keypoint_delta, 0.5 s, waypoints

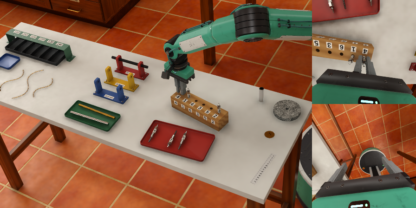R 294 1131 1857, 0 100 0, 65 0 76, 110. L -57 1325 1500, -1 100 0, -74 0 67, 12. Camera 1398, -8 68 73, 99 12 0

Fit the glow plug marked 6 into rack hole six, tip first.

R499500500 L499499501493501506511500490
